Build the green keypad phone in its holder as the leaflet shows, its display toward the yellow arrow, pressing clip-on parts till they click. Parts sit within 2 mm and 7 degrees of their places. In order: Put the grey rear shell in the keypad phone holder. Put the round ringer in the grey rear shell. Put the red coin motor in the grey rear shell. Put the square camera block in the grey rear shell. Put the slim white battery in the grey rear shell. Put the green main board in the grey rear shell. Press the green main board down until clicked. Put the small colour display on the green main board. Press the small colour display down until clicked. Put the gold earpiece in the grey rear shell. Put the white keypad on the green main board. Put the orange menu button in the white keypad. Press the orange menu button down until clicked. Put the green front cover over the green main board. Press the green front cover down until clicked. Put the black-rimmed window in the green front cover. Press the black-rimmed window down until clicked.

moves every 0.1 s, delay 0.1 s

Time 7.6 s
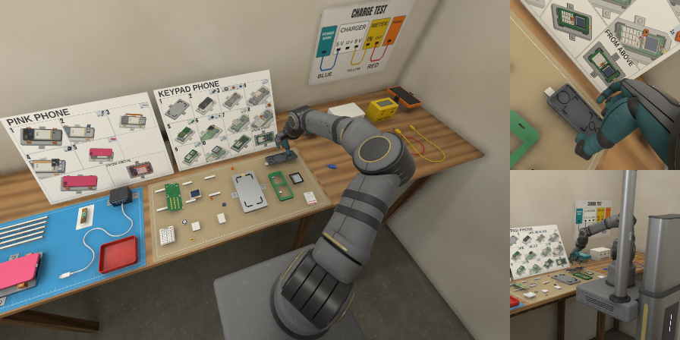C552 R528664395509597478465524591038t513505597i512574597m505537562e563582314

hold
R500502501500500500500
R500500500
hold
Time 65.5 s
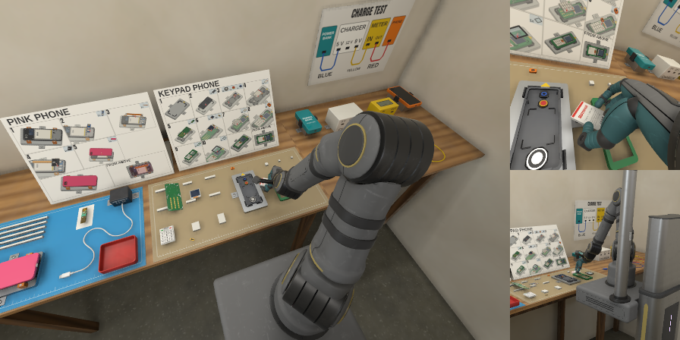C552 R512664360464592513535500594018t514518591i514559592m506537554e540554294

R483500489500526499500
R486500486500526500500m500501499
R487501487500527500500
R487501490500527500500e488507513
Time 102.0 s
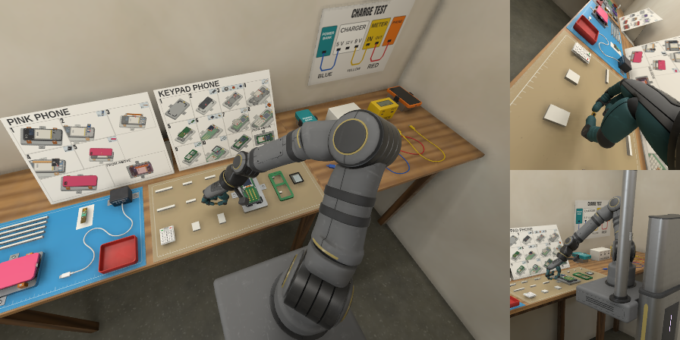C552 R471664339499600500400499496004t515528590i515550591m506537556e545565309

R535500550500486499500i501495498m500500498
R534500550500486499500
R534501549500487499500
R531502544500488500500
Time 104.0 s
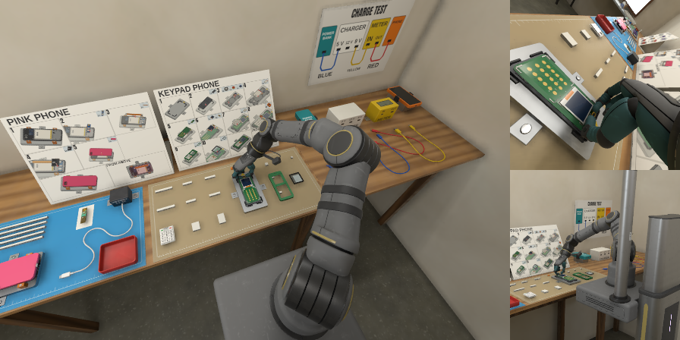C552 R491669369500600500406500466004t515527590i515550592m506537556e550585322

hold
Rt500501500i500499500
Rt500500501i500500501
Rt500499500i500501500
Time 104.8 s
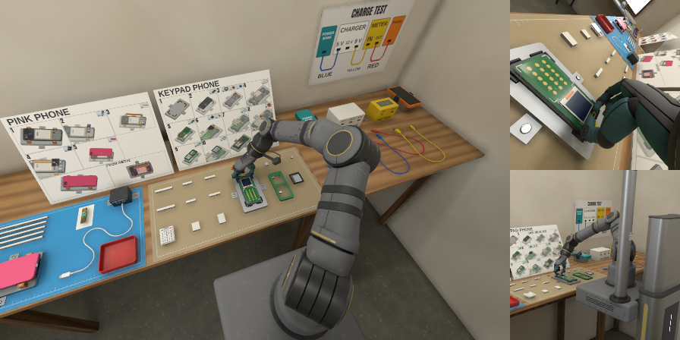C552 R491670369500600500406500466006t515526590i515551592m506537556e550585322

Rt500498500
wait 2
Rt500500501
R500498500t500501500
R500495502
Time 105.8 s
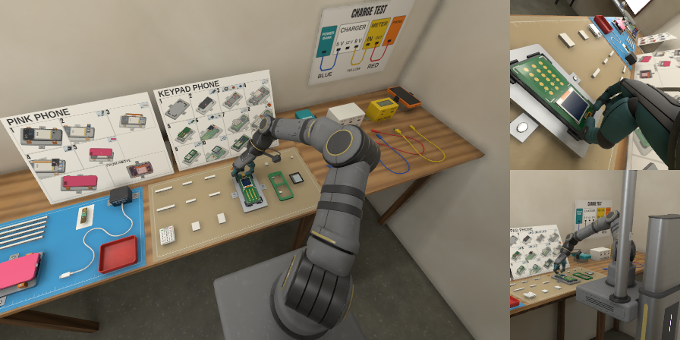C552 R491667370500600500406500466007t515525590i515552592m506537557e550584322

R500499501i499500500
hold
hold
hold
R501503499m500500501
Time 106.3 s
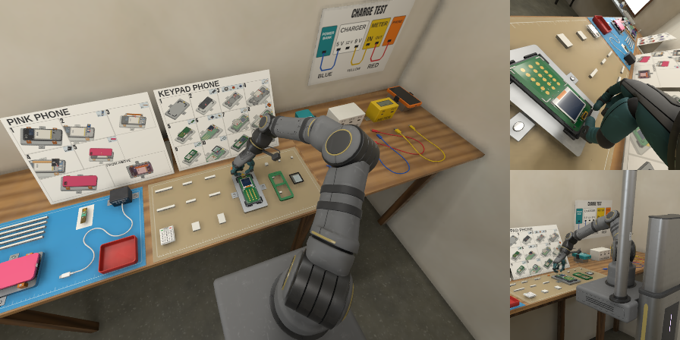C552 R490667370500600500406500466007t515525590i515553592m506537562e549584322

R502507498
R502508498500500501500
R501507498
R501504499
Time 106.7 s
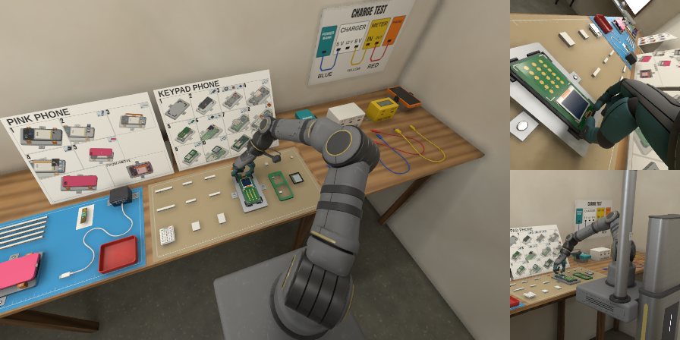C552 R491669370500600500406500466007t515525590i515553592m506537562e550585322

R502502500
hold
R502500501
hold
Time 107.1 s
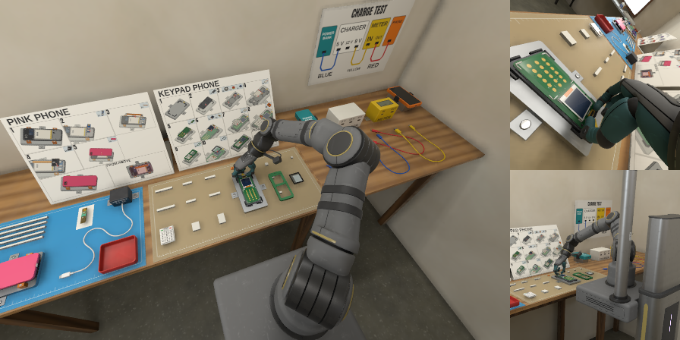C552 R491669370499600500406499466007t515525590i515553592m506537562e550586322

hold
R500498500
R499495500
R498492502
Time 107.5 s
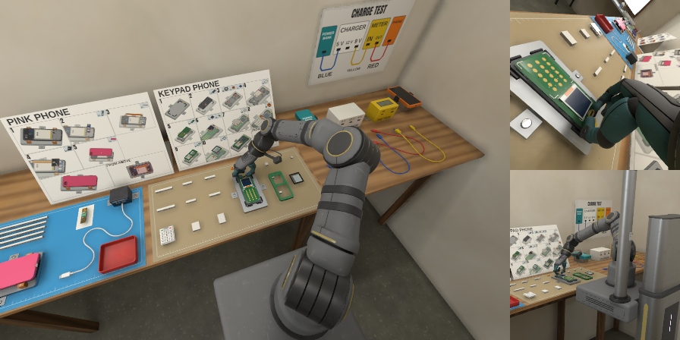C552 R492669370499600500406499466007t515525590i515553592m506537562e550586322

R498490505
R498492505
R499495503
hold
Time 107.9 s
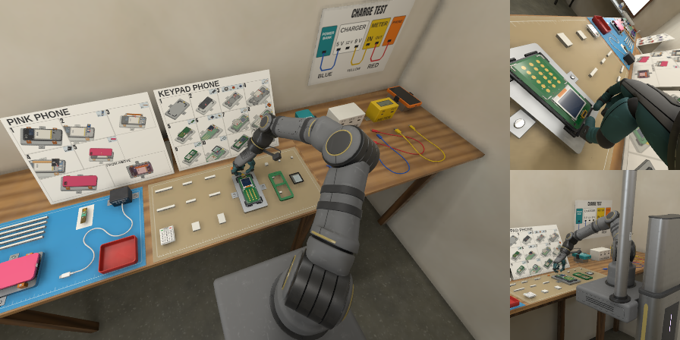C552 R491667371499600500406499466007t515525590i515553592m506537562e550585322

hold
hold
R496497496t499497500i499503500
R490494490t499492501i499509500
R478494478t498487501i498514499
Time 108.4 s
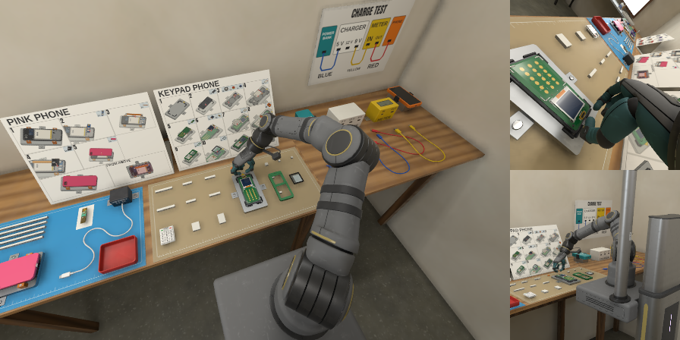C552 R490666370499600500406499466009t515524590i514555592m506537562e549585322

R466496466t498488500
R454498455
R447499448i500503500
R444499445500501499500
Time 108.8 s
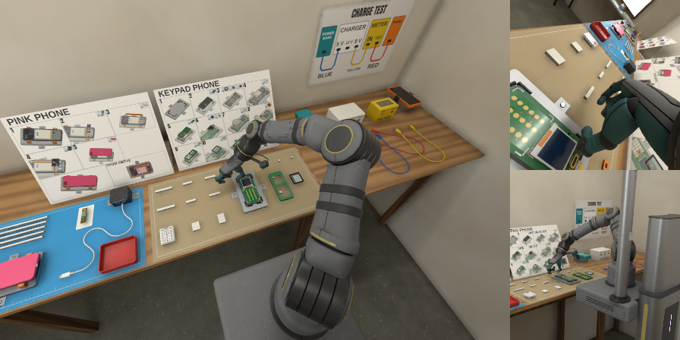C552 R480665361499600500406499466027t513512591i513567591m506537563e547579320

R443499443
R443499443
R443500443
R443500443
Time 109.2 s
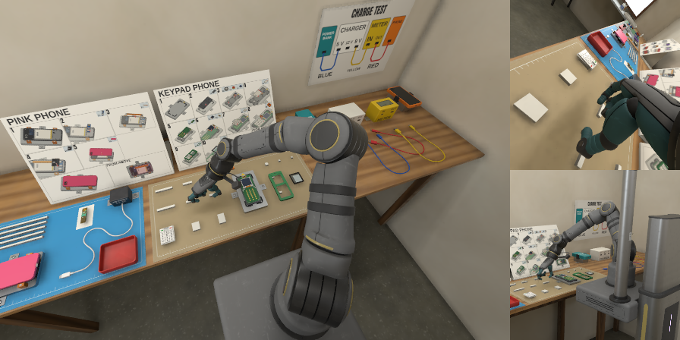C552 R459664340501600500406501467029t513511591i513568591m506537563e538573318

R444500444
R448500448
R454502454
R467506467
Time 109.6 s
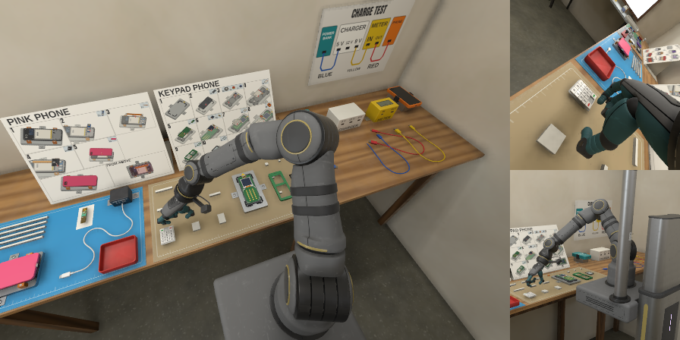C552 R440665321501600500406501467029t513511591i513568591m506537563e525570316

R480509480
R491508491
hold
hold
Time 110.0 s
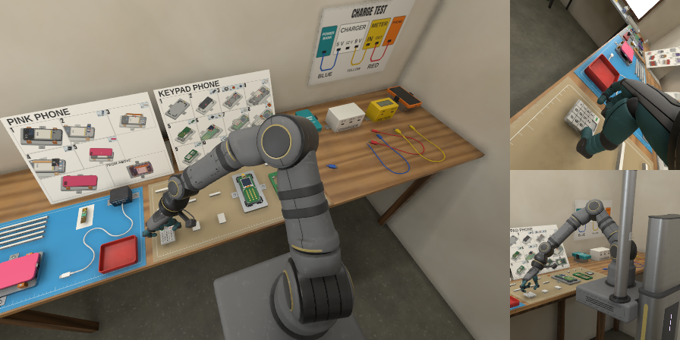C552 R433667314501600500406501467029t513511591i513568591m506537563e516570315

hold
R501504501
R502509501
R502512501499501501500
R501511501
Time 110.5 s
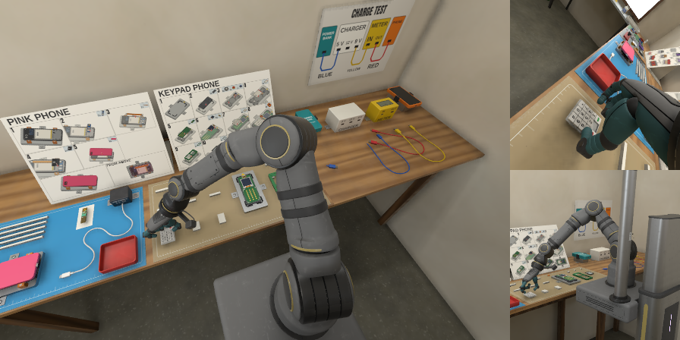C552 R433669314500600500406500467029t513511591i513568591m506537563e516571316

R501507501
R500503501500500500500
hold
hold
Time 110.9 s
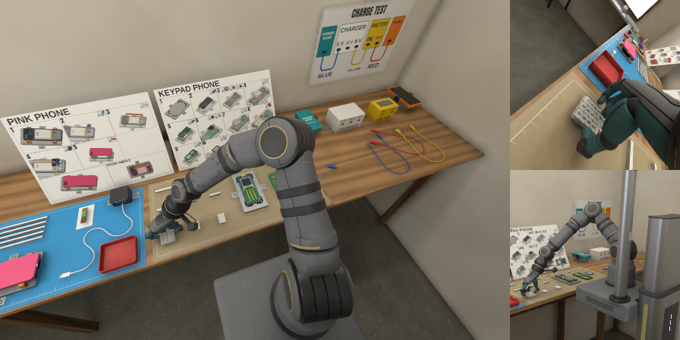C552 R433672314500600499405500468029t513511591i513568591m506537563e516574318

R501500500
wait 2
Rt501502500i500497500
Rt501505500i500495500
hold
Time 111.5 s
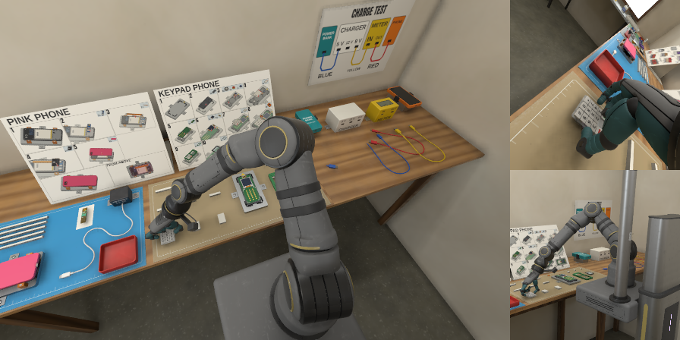C552 R433672314500600500405500467028t513512591i513567591m506537563e515574318

Ri501495500
Rt500502500i500495500
Rt500501500i500499500
Rt500500499i500498499m500500499
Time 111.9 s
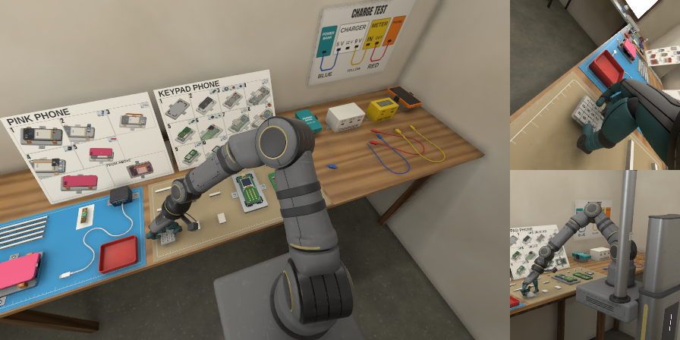C552 R433672314500600500405500467022t513515591i514562592m506537563e515574318

Rt500502499i500497499m500500498
Rm500500497
Rt500504499i500495499
Rt500505499i501494499m500500497
Rt500506499i501493498
Ri501492498m500500497
Rt500507498
hold
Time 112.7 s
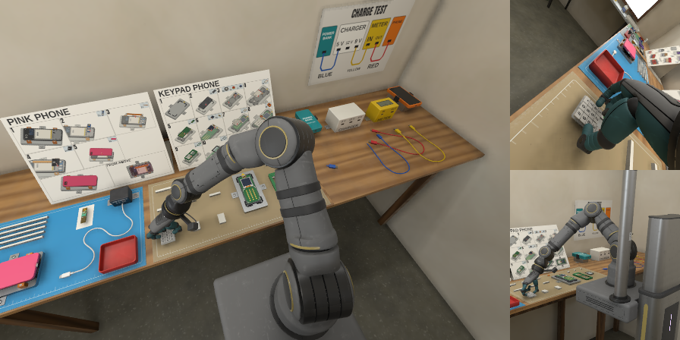C552 R433672314500600500405500467022t513515591i514562592m506537557e515574318

R501497500m500500498
R501493500
R503486502
R508480505t501507498m500500498
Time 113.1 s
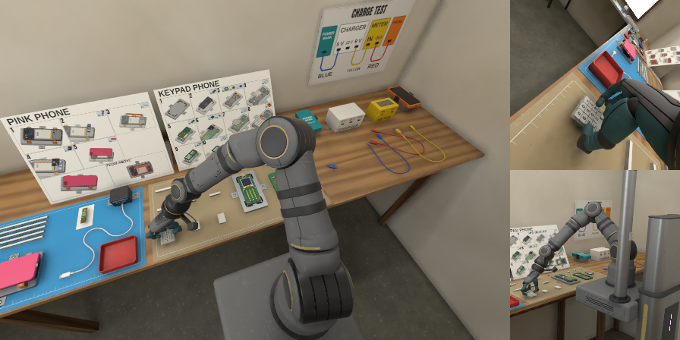C552 R433671314500600500405500467022t513516591i514562592m506537555e516573317

R519479511
R534485519
R546492525
R552497529499500499500e541497499
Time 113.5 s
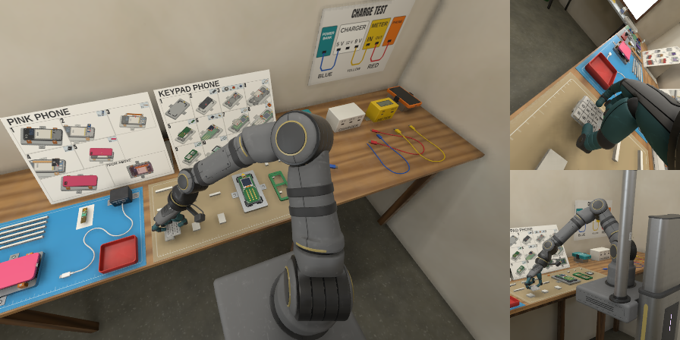C552 R440665318500600500405500468022t514516591i514562592m506537554e522569316

R554499529e540499497
R554500529e539500496
R555500530499500500500e538502495
R555500530
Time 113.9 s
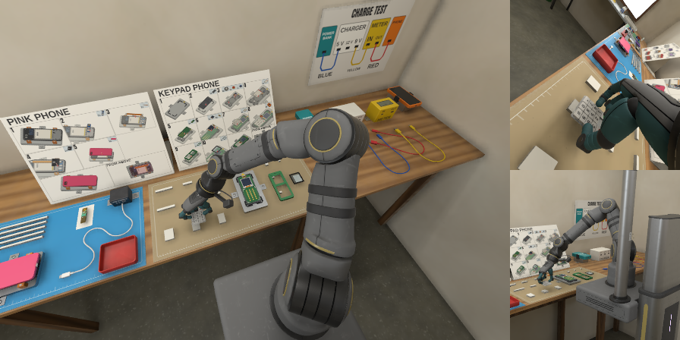C552 R458664328500600499405500468022t514516591i514562592m506537553e537569315

R555500530498500499500
R554500529
R554500529
R554500530
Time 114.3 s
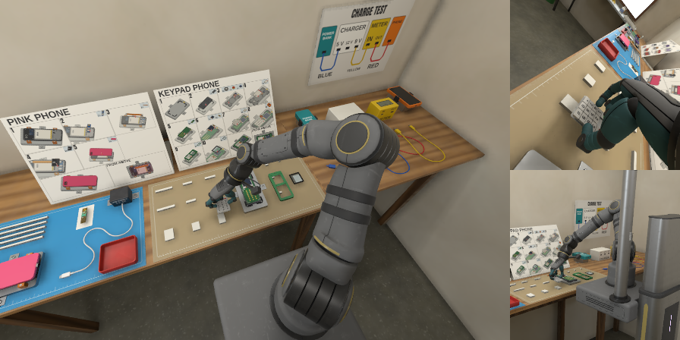C552 R477664338500600497405499468022t514516591i514562592m506537553e548570313

R551500528
R546501525499500499500
R536504519
R523507513
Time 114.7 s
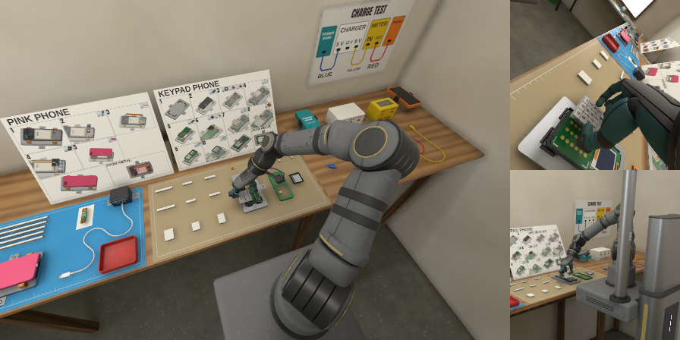C552 R494665347501600497405500468022t514516591i514562592m506537553e556572310

R512508507
hold
hold
hold
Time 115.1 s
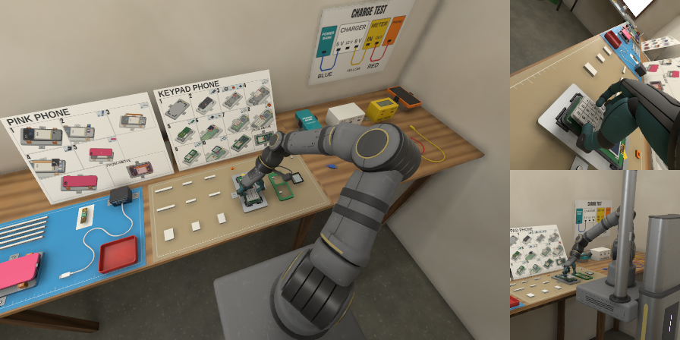C552 R498667349501600496405500468022t514516591i514562592m506537553e558574311

hold
R499502501498498501500
R499505502497497502500
R499507502
R500507502
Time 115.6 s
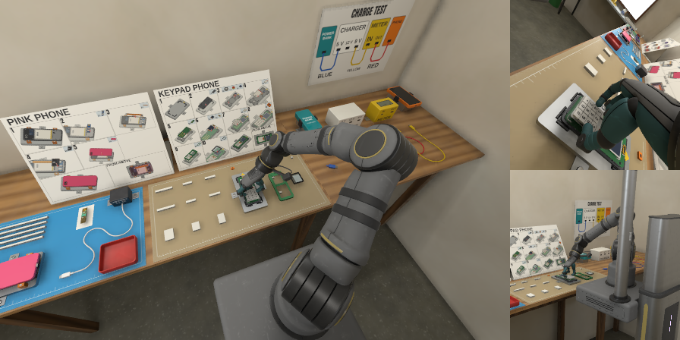C552 R498668350500600494406498466022t514516591i514562592m506537553e558576312

hold
R500502500
hold
Rt499507499i502491497m500501499
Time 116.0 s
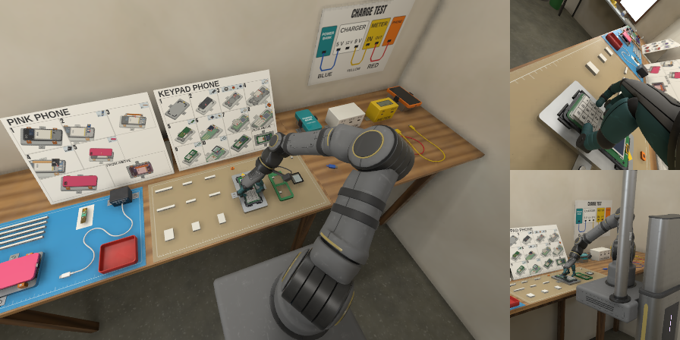C552 R498669350500600494406498465022t514516591i514562592m506537553e559578314

hold
hold
hold
hold
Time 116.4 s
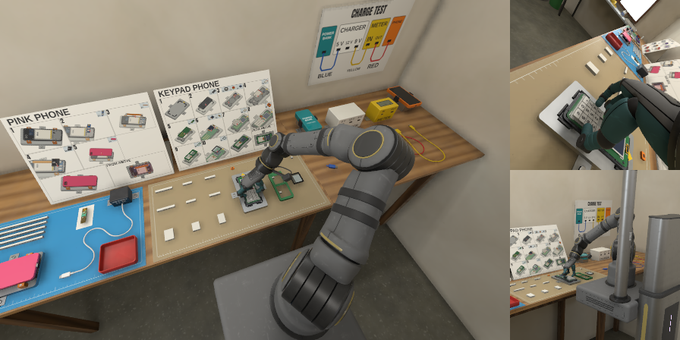C552 R498669350500600494406498465022t514515591i514562592m506538553e559578313

hold
Rt499506499i500493498
Rt500502499i500497499
Rt500499500i500501500
hold
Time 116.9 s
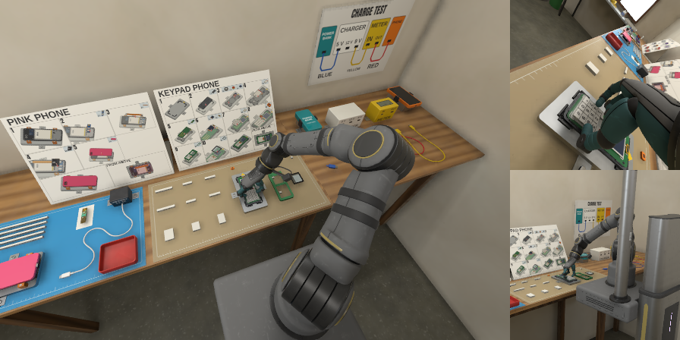C552 R498669350500600494406498465022t514515591i514562592m506538553e559578313

Rt500497500i500502500
Rt500497500i500503500
Rt500497500
Rt499498500
Rt499500500i500501500m500499504
Ri499501500m500500505
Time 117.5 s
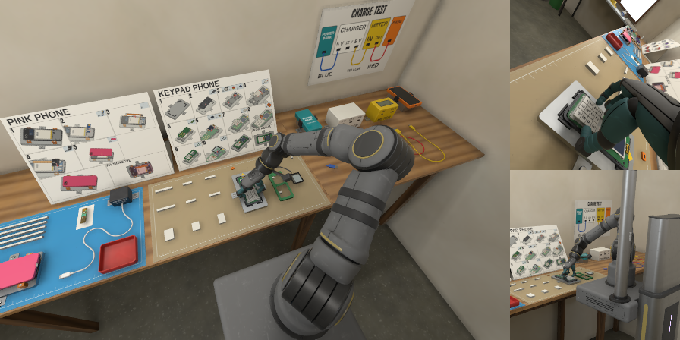C552 R498670350500600494406498465028t514512591i514565592m506538553e559578314

Rt500501500m500500505
R500498500t500501500m500500505
R500497500m500499504
R500494500m500499504
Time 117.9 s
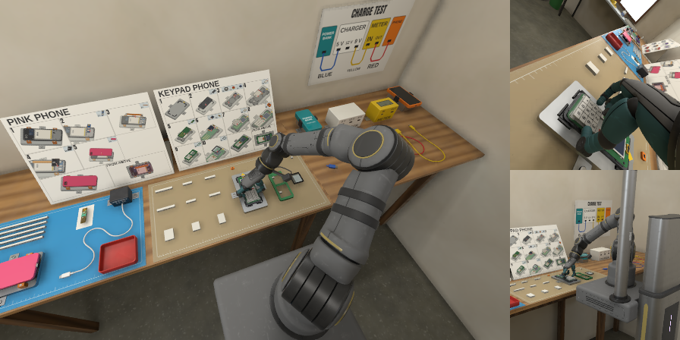C552 R498670350500600494406498465027t513512591i513566592m506537558e559578313

R500491500
hold
hold
hold
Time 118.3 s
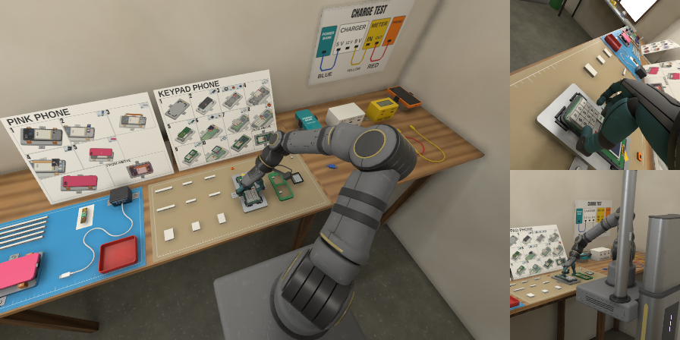C552 R498667350500600494406498465026t513513591i513566592m506536562e559576313

R500499501
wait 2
R498496505t501505500i501495500
R494492511t501510500i501489500
R485492527501500500500t500502499i500498499
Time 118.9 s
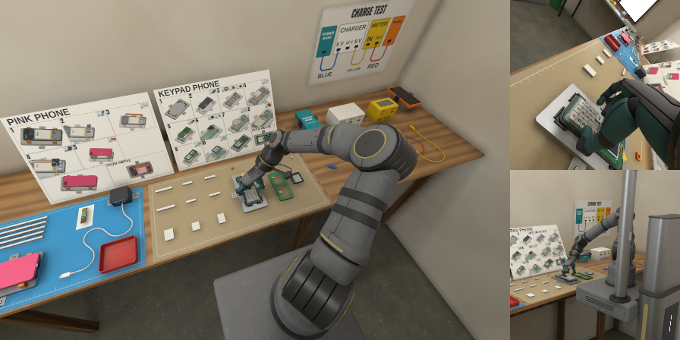C552 R498667350500600494406498465025t513513591i513565592m506536562e558576313

R477494542502500500500t500503499i501497499m500500498
R469498557503500500500t500499500i501497500m499500500
R464499564504500500500t500501500m500500501
R464503563504501500500t500503500i500496500
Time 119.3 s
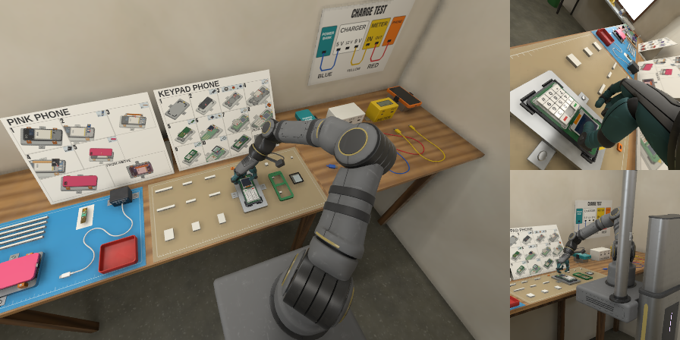C552 R491664363500600495406498465017t514519590i514559591m505537561e552581319

R467507556504501500500t501504500
R478513538t501504500
R488517521t500501500i500498500
R497513508t500503499i501495499m500500498
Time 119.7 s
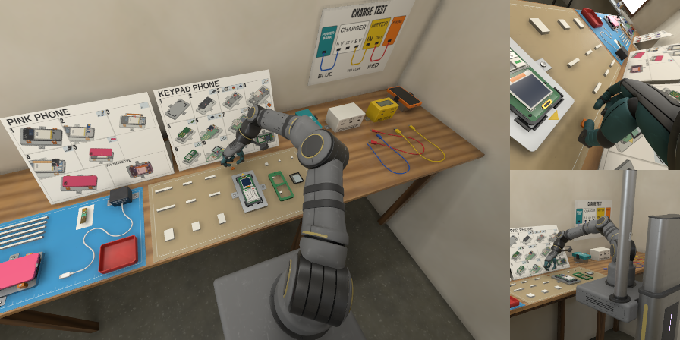C552 R480666382500600498406499465012t514522590i514555591m506536563e538594328

Rt500499500i500499500m499500500
R500502501t500501500i500502500
Rm500500501
R500500500
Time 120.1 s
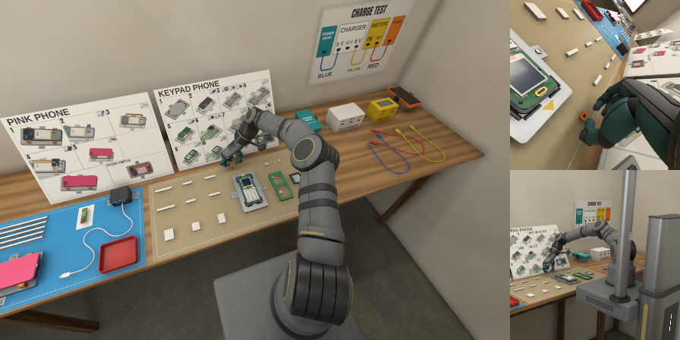C552 R479670384500600499406500465010t514523590i515553591m505536562e536598330

hold
R500502499500499500500
R499507498500498499500
R499511498501497499500
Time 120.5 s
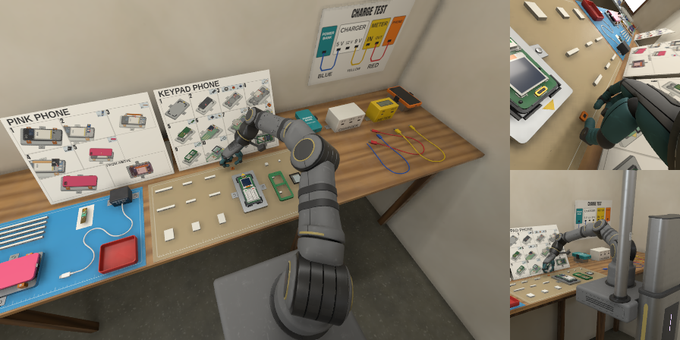C552 R479670384500600500406500465010t514524590i515555591m505536562e536598330

R499512498
R500510499
hold
hold
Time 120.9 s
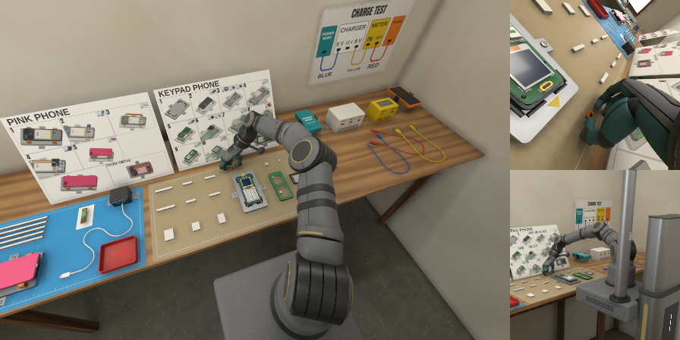C552 R479674383501600500407501463010t514524590i515555591m505536562e535599330

hold
hold
Rt500505500i500495500
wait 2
Ri500495500
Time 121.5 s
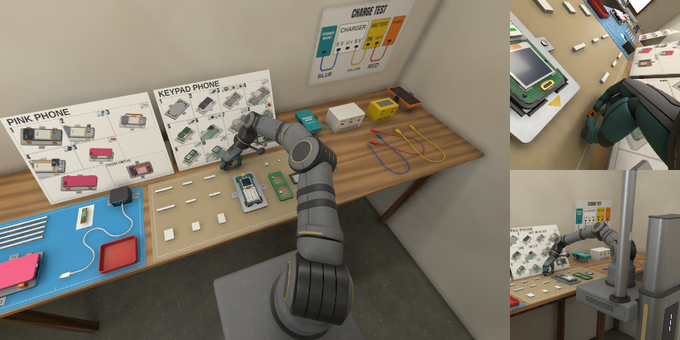C552 R479675383501600501407501463005t514527590i515552591m505536562e535600330

Rt500498500i500499500
Rt500500499i500498499m500500498
Rm500500497
R501500500t501503499i501497499
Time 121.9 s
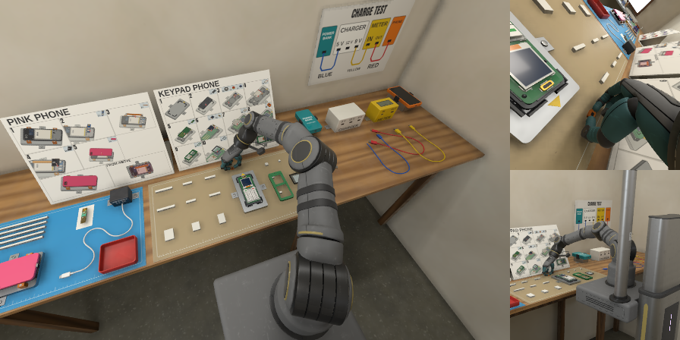C552 R479674383501600501407501463005t514527590i515550592m505536562e535600330

Rm500500497
Rm500500497
Ri500497499
Rm500500498
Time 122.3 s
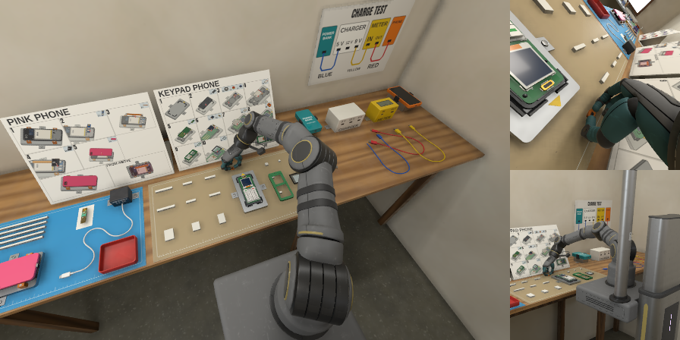C552 R479674383501600501407501463004t515527590i516550592m505537558e535600330

R500499500t500503499
R500495500
R500489499
R502479496
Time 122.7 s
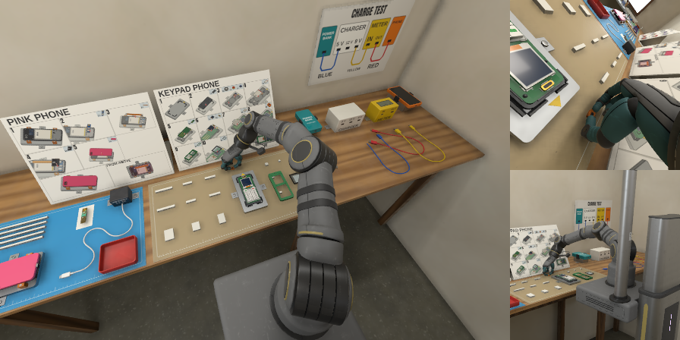C552 R479674383501600501407501463004t515527590i515550592m506537556e535599330

R506472491
R515474477
R524483461499502500500
R531492450
